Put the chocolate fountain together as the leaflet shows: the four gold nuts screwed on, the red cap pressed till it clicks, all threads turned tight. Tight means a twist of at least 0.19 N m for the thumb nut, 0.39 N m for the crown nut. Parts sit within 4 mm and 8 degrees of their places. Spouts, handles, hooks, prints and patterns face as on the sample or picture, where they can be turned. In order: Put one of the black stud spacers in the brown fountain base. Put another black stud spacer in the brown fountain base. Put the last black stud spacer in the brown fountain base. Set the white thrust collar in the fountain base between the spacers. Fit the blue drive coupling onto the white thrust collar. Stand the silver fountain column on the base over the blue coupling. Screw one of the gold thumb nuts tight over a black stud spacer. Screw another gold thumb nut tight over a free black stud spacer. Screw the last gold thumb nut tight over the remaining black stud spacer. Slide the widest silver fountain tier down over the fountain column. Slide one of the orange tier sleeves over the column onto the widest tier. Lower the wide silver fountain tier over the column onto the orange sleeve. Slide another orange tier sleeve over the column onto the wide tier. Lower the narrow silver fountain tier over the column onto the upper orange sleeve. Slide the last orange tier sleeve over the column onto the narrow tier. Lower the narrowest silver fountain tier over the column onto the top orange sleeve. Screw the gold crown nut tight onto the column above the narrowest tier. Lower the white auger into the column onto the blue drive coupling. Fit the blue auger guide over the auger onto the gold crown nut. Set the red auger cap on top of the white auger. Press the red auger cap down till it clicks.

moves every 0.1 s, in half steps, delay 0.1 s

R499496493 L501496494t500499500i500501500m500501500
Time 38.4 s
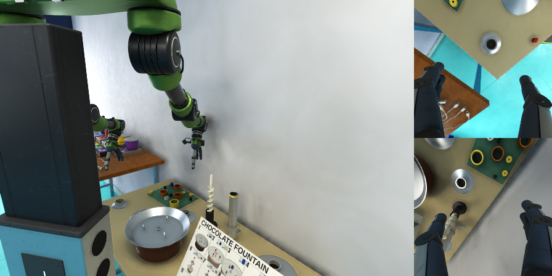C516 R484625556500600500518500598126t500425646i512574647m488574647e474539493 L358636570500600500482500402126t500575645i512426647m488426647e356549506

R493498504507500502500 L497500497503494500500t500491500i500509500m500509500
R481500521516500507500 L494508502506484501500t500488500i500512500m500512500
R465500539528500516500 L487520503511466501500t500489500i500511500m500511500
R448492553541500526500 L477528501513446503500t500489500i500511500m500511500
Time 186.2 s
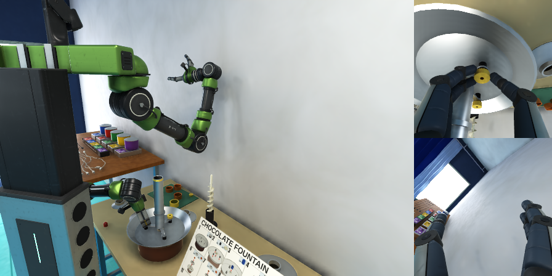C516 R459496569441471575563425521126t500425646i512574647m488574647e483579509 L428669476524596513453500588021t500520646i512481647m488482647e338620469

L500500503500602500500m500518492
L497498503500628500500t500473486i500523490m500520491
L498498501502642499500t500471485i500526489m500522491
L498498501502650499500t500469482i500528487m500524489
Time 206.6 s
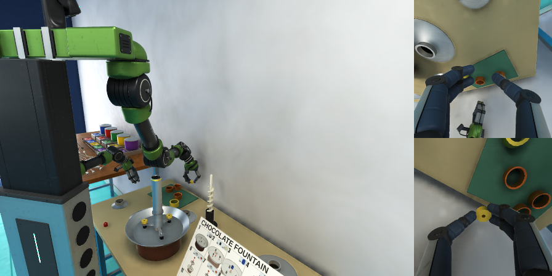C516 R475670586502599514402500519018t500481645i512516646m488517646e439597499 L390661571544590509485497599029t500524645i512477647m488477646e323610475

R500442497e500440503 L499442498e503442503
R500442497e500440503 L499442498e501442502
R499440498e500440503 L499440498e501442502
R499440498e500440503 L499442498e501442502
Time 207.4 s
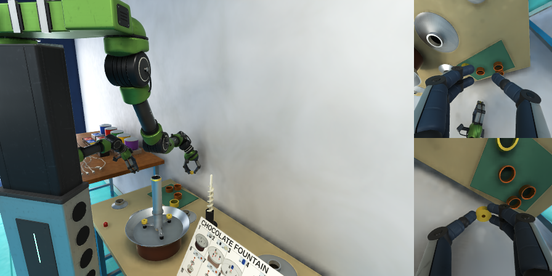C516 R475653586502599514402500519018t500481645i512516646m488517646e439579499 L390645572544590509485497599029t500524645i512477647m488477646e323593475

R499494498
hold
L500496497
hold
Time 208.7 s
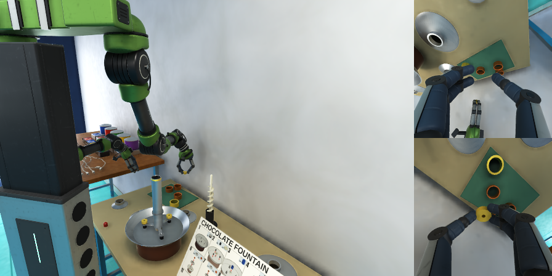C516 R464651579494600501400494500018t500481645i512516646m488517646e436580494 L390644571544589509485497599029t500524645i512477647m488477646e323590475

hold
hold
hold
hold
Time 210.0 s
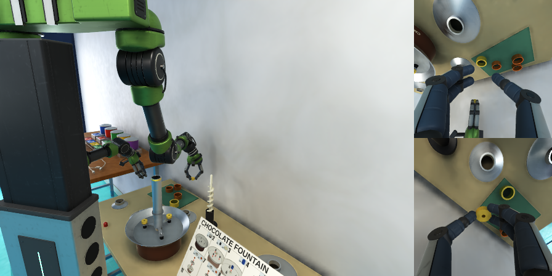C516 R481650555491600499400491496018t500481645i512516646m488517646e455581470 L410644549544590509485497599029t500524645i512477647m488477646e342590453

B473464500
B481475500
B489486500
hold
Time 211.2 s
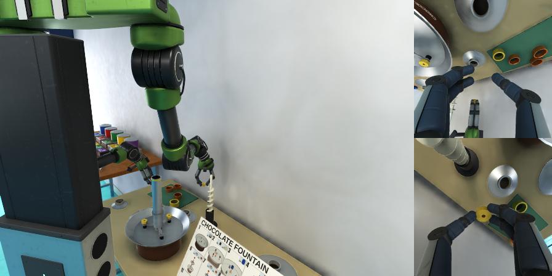C516 R495651540491600498400491496018t500481645i512516646m488517646e469581455 L424644534544590509485497599029t500524645i512477647m488477646e357590438

hold
hold
hold
hold
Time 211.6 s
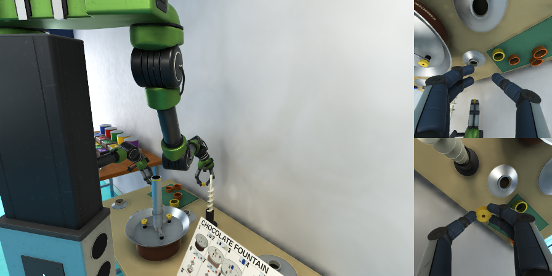C516 R495651540492600498400492496018t500481645i512516646m488517646e469580455 L424644534544589509485497599029t500524645i512477647m488477646e357590438

R491496486500496497500
R478496474502492496500
R460496450502482493500
R445496426505474491500
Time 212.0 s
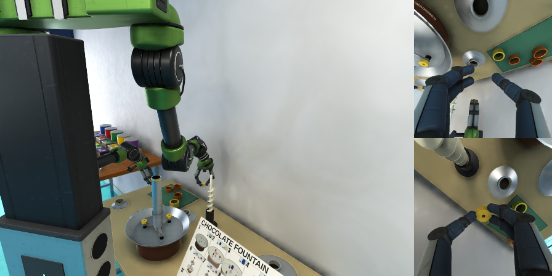C516 R495650539492600498400492495018t500481645i512516646m488517646e469581454 L424644534544590509485497599029t500524645i512477647m488477646e357590438

R435496401507466489500
R430496379509460489500
R431496365511456491500
R434496357512454495500
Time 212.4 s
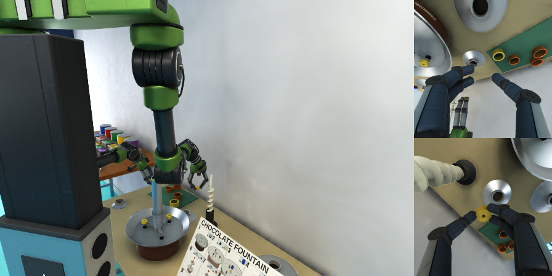C516 R485650526498600501402498479018t500481645i512516646m488517646e464588435 L424644534544589509485497599029t500524645i512477647m488477646e357590438

R441496351512454498500
R446496349511454501500
R451496345510454502500
R450496344509454505500
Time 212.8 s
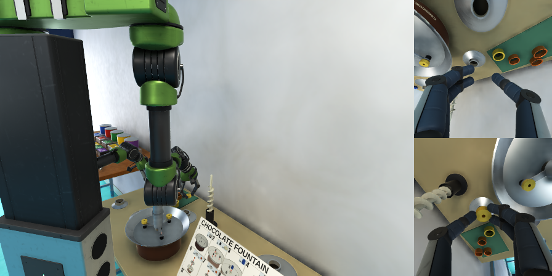C516 R476650503499600507411503455018t500481645i512516646m488517646e463590405 L424644534544589509485497599029t500524645i512477647m488477646e357590438

R441498346508454506500
R432500351508454509500
R421506363505452509500
R414512376503454510500
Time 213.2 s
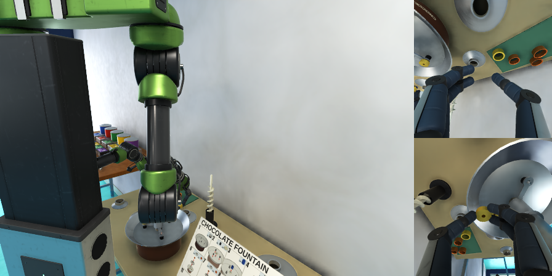C516 R467650480495599511424503435018t500481645i512516646m488517646e468583377 L424644534544589509485497599029t500524645i512477647m488477646e357590438

R418526402499456508500
R428542427498460504500
R450552456497470503500
R471552475498482501500
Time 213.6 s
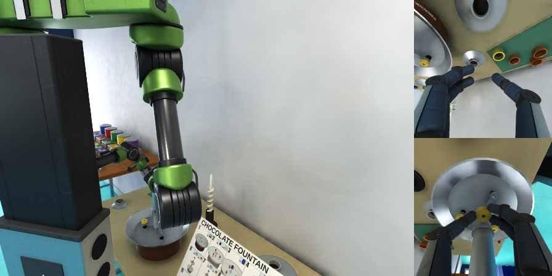C516 R454653463488599510442501419018t500481645i512516646m488517646e483576367 L424644534544589509485497599029t500524645i512477647m488477646e357590438

R487536490
R493520495
hold
hold
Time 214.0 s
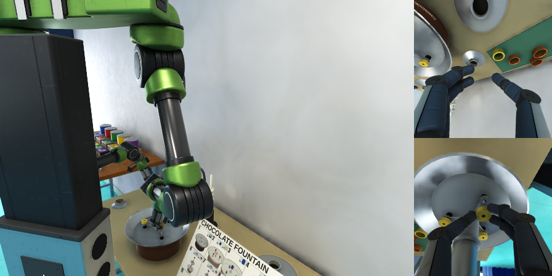C516 R451660460487599508448501414018t500481645i512516646m488517646e487576369 L424644534544590509485497599029t500524645i512477647m488477646e357590438

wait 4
R499500498
hold
hold
R500510497
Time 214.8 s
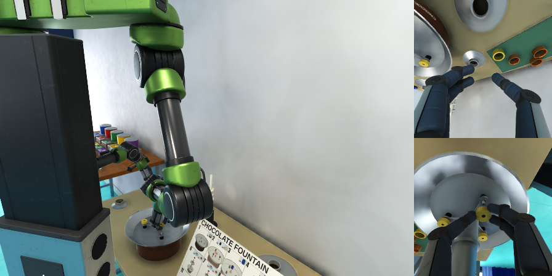C516 R451660460487599508448500414018t500481645i512516646m488517646e487576369 L424644534544589509485497599029t500524645i512477647m488477646e357590438

R502518496
R502528496
R500530497
R499532498
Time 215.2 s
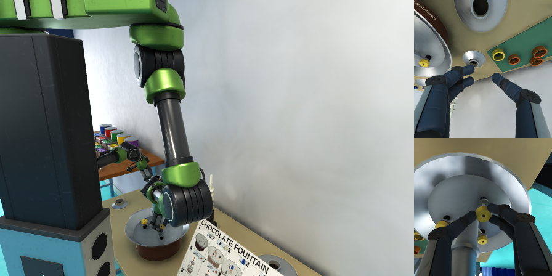C516 R451662460487599508448500414018t500481645i512516646m488517646e487576369 L424644534544589509485497599029t500524645i512477647m488477646e357590438

R499532498
hold
R499512498
R499504498
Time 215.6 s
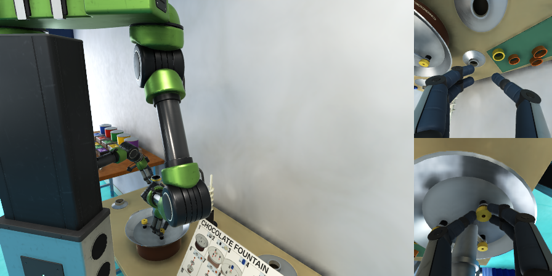C516 R451668460487599508448500414018t500481645i512516646m488517646e486577370 L424644534544589509485497599029t500524645i512477647m488477646e357590438

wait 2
R499500498500526500500t500511497i500492498m500490497
R499500498500556500500t500513495i500491497m500489496
R497502497500588500500m500488496
R497502497500608500500i500491497
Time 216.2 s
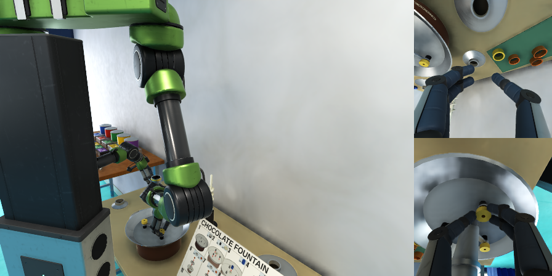C516 R451668459488599509440500420018t500481645i512515646m488517646e488578372 L424644534544589509485497599029t500524645i512477647m488477646e357590438

R497500497500620500500t500513495
R495500497502626499500
R495500497499630498500
R496500498499628498500
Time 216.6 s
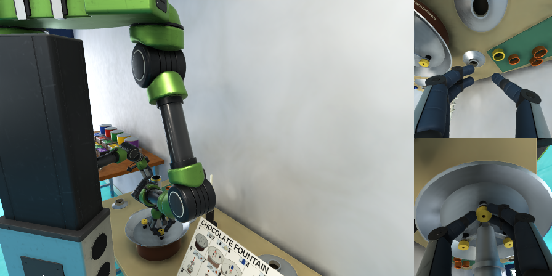C516 R451668459494599515405499468017t500481644i512515646m488517646e488582383 L424644534544590509485497599029t500524645i512477647m488477646e357590438

R496500498499618498500
R496500498499602498500
R497500500499570498500
R499500498497540500500
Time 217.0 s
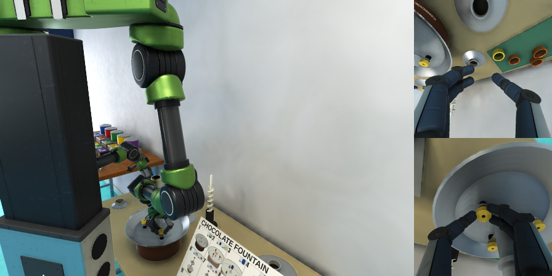C516 R450668459504599516405499531017t500481644i512515646m488517646e480586390 L424644534544589509485497599029t500524645i512477647m488477646e357590438

hold
hold
Rt500511497i500493498m500490497
Rt500508497i500494498m500491497
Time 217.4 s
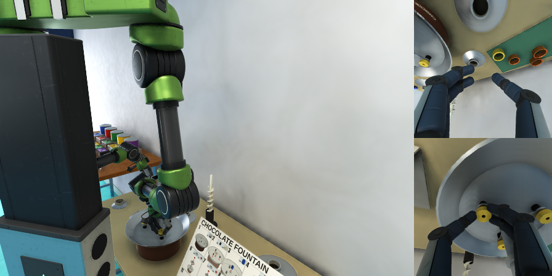C516 R450668459507599514412500547017t500481644i512515646m488517646e478587392 L424644534544589509485497599029t500524645i512477647m488477646e357590438

Rt500506498i500496498m500493498
R500502500500496500500t500502499i500498499m500498499
R502500499500486500500t500499500i500501500m500501500
R502500499500454500500t500498500i500502500m500502500
R503498500500418500500t500497500i500503500m500503500
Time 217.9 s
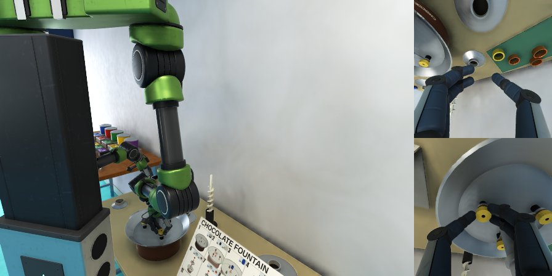C516 R450668459506599514410500543021t500480645i512516646m488518646e478587392 L424644534544589509485497599029t500524645i512477647m488477646e357590438

R504498502500386500500t500496500i500504500m500504500
R504496502499368498500t500494500i500507500m500506500
R503496500499362498500t500497500
R502496499500370497500
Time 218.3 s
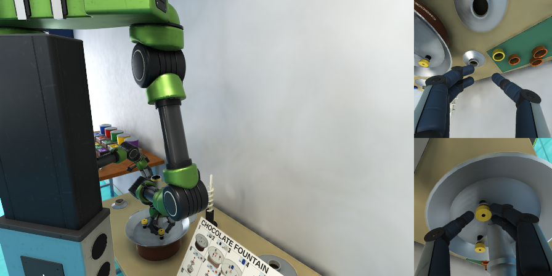C516 R451668460497599514401499487030t500475645i512522646m488523646e484584387 L424644534544589509485497599029t500524645i512477647m488477646e357590438

R495500494502406499500
R490502488502446499500
R490504482503476500500
R495502475
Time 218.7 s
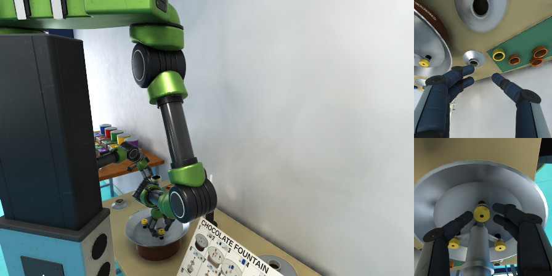C516 R450668459492599511419500442034t500474645i512524646m488525646e489580380 L424644534544589509485497599029t500524645i512477647m488477646e357590438

R498502473t500500501
R496500470
R493500470t500503500
R486500470
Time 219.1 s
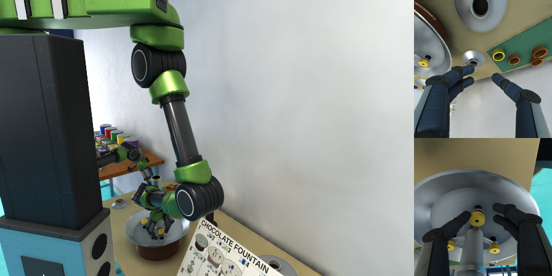C516 R450668455492599512421501439038t500470646i512525646m488525646e494579380 L424644534544590509485497599029t500524645i512477647m488477646e357590438

R479500475t500506499
R473500483t500507499
R467500491
R463498500t500507498
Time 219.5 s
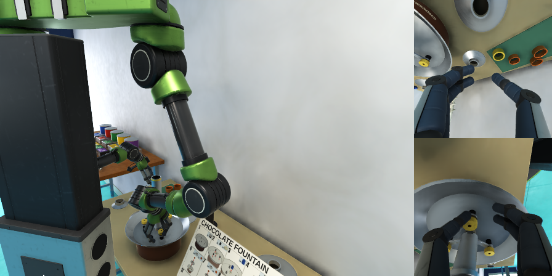C516 R448668451492599512420501440037t500470646i512525646m488525646e498578384 L424644534544590509485497599029t500524645i512477647m488477646e357590438

R462498508t500506498
R463496518t500504499
R471496524
R479498528t500497501
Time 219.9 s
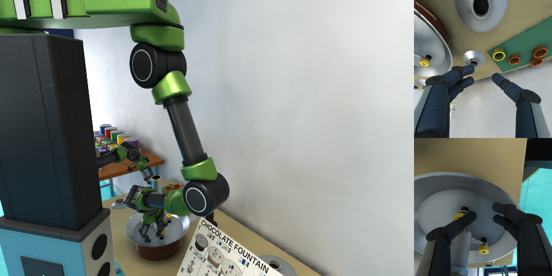C516 R444668451492599512420500440027t500480644i512525646m488525646e498580388 L424644534544590509485497599029t500524645i512477647m488477646e357590438

R490500529t500494502
R499500530t500492502
R506502529t500491502
R513502525t500489503
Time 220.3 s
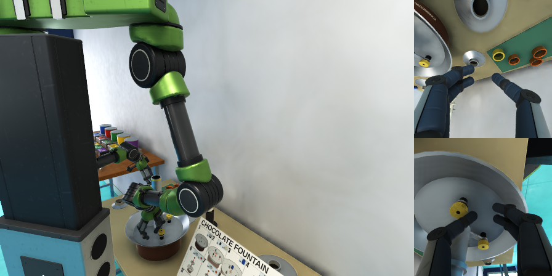C516 R441668456491599512420500439026t500482643i512525646m488525646e494582388 L424644534544589509485497599029t500524645i512477647m488477646e357590438

R522502520t500488503
R529502512t500487503
R532502504t500488502
R533502496
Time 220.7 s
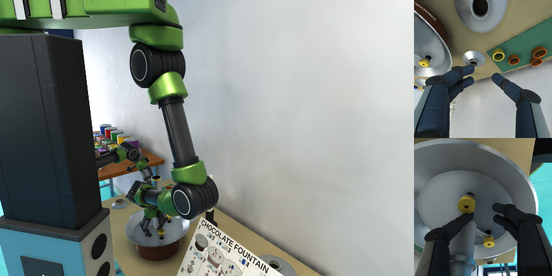C516 R443668460491599512421500439035t500473646i512525646m488525646e491582386 L424644534544589509485497599029t500524645i512477647m488477646e357590438

R531500490
R527500485t500499500
R519498482t500505499
R515500477t500506499
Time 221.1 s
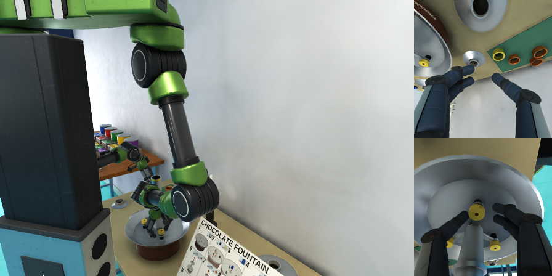C516 R448668459491599512420500439041t500467647i512525646m488525646e491581382 L424644534544590509485497599029t500524645i512477647m488477646e357590438

R507500474t500506499
R500500472t500505499
R494500471t500505499
R487500472t500506499
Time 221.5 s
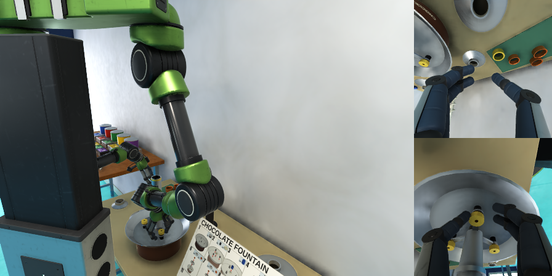C516 R449668455492599512420500440038t500470646i512525646m488525646e494579380 L424644534544590509485497599029t500524645i512477647m488477646e357590438

R479498478t500507499
R473498483t500508499
R467498491
R463498500t500507498
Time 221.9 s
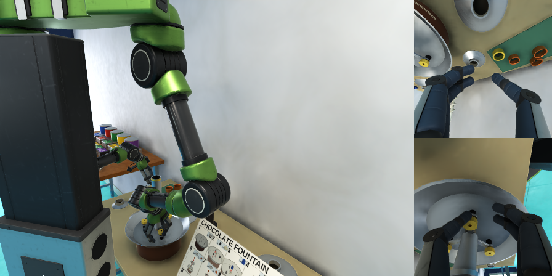C516 R448668451492599512420501440035t500473646i512525646m488525646e498578383 L424644534544590509485497599029t500524645i512477647m488477646e357590438

R462498508
R464498517
R472498523
R481500527t500496501
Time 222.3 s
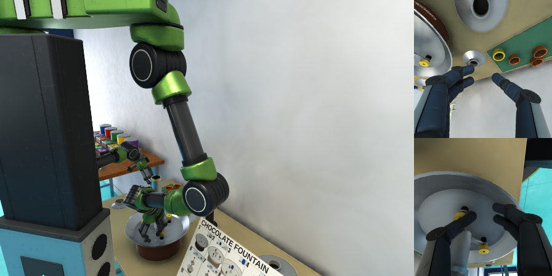C516 R443668452492599512420500440027t500481643i512525646m488525646e498580388 L424644534544590509485497599029t500524645i512477647m488477646e357590438

R490500529t500494502
R498500528500500500500t500492503
R506500529t500491503
R513500525t500489503
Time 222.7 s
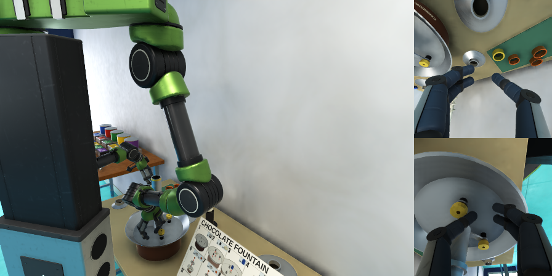C516 R441668456491599512420500440026t500481643i512525646m488525646e494582388 L424644534544589509485497599029t500524645i512477647m488477646e357590438

R522502520t500488503
R529502512t500487503
R532504504t500488502
R534502497t500491501
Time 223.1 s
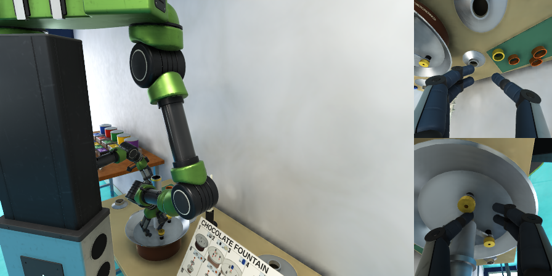C516 R443668460491599512420500440035t500473646i512525646m488525646e491582386 L423644534544589509485497599029t500524645i512477647m488477646e357590438

R531500490
R527498488t500500501
R522498495t500505499
R520500502t500507499
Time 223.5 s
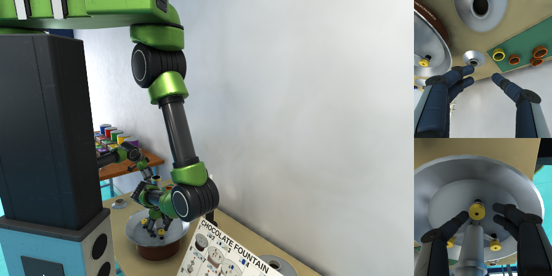C516 R448668459491599511420500440041t500466647i512525646m488525646e491581382 L424644534544590509485497599029t500524645i512477647m488477646e357590438

R515500506
hold
hold
hold
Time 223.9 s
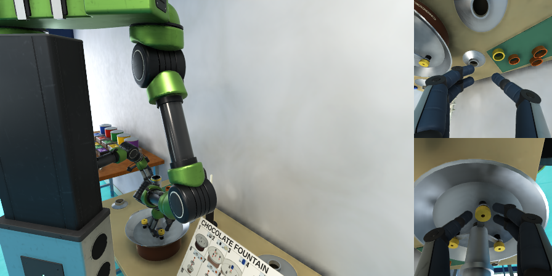C516 R450668459492599512420500440035t500473646i512525646m488525646e489580379 L424644534544589509485497599029t500524645i512477647m488477646e357590438

hold
R492500494
R488502489
R490502482
R495500475
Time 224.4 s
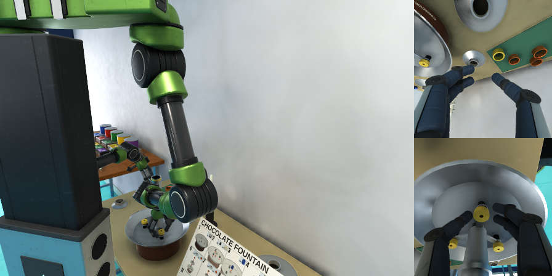C516 R450668459492599512420500440035t500473646i512525646m488525646e490580380 L424644534544589509485497599029t500524645i512477647m488477646e357590438

R500500472
R497500469t500502499
R493500470t500504499
R486500470
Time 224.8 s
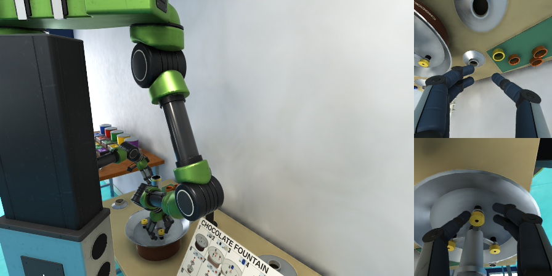C516 R449668455492599512420501440038t500470646i512525646m488525646e494579380 L424644534544590509485497599029t500524645i512477647m488477646e357590438

R479500475t500506498
R473498483t500507498
R468498490t500508498
R465498498t500507499
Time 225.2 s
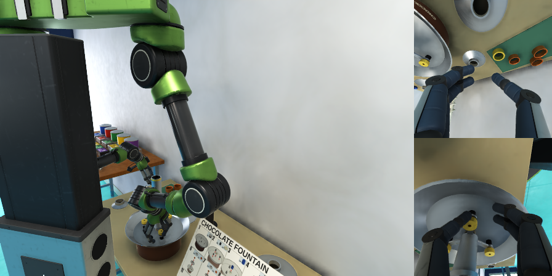C516 R448669451492599512420501440036t500472645i512525646m488525646e498579384 L424644534544590509485497599029t500524645i512477647m488477646e357590438

R465498508
R466498518t500503500
R472498523t500499501
R479500528t500496501
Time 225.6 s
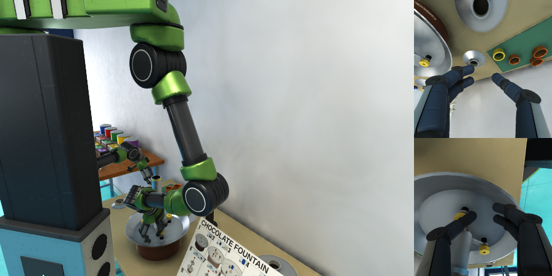C516 R443668452492599512420501440027t500481644i512525646m488525646e498580388 L424644534544590509485497599029t500524645i512477647m488477646e357590438

R489500527t500494502
R495500528t500492502
R494500524t500491502
R491502521t500490502
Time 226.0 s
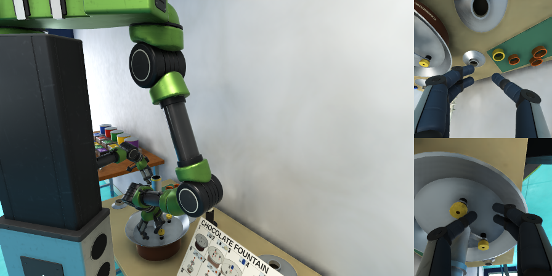C516 R441668456492599512420500440027t500481644i512525646m488525646e494582389 L424644534544589509485497599029t500524645i512477647m488477646e357590438

R501502523t500489502
R516502528t500490502
R535500526
R545498517t500499500
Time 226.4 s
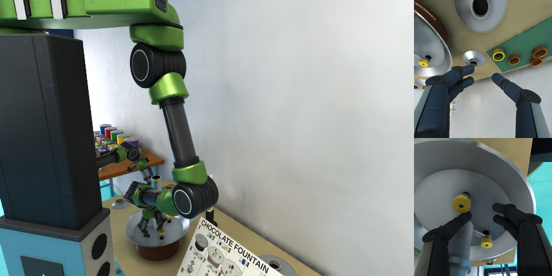C516 R441669459492599511420500440037t500471646i512525646m488525646e491583388 L424644534544589509485497599029t500524645i512477647m488477646e357590438

R550498500t500504499
R548498486t500505499
R534500482
hold
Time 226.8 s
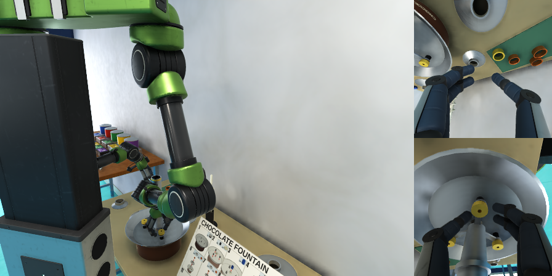C516 R448668461491599511420500440036t500472646i512525646m488525646e489581382 L424644534544589509485497599029t500524645i512477647m488477646e357590438

hold
hold
hold
R500498500500470500500t500503500i500498500m500498500
